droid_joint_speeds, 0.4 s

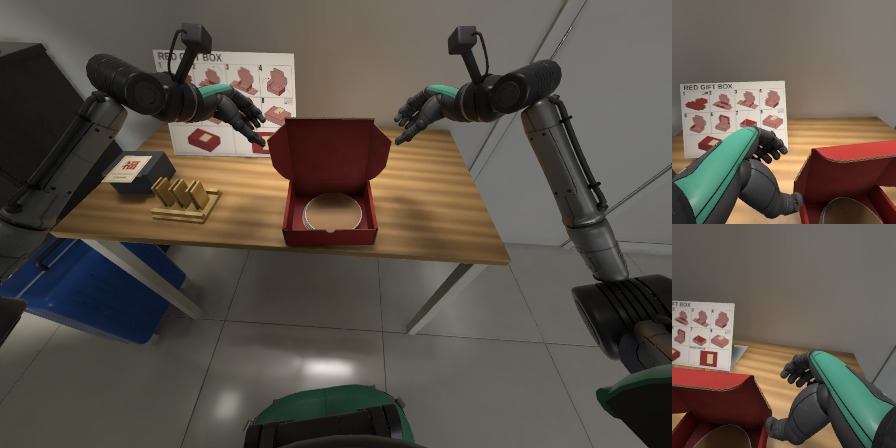R joints 43 41 -13 109 48 -71 54, 612 -211 991, 25 56 -79, 95 -28 10, 58, tips 15 10 124, 21 83 125, 4 83 125, -12 84 121, -27 86 110. L joints 61 37 -37 100 51 -64 57, 635 89 990, 14 -59 -79, -99 -9 -11, 57, tips 15 -11 125, 21 -83 125, 4 -83 125, -13 -84 121, -27 -85 109. Torso joints 204. Base. Camera 157 -10 1246, 63 -9 -77, -12 -99 2

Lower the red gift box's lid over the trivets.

[0.36, -0.02, -0.27, -0.28, 0.19, -0.08, -0.69, 0.40, 0.000, 0.000, 0.000, 0.000, 0.000, 0.000, 0.000, 0.000, 0.000, 0.000, 0.000, 0.000, 0.000, 0.000, 0.000, 0.32, -0.10, -0.23, -0.29, 0.21, -0.04, -0.73, 0.40, 0.000, 0.000, 0.000, 0.000, 0.000, 0.000, 0.000, 0.000, 0.000, 0.000, 0.000, 0.000, 0.000, -0.003, 0.000, -0.001, 0.000, 0.000, 0.000]
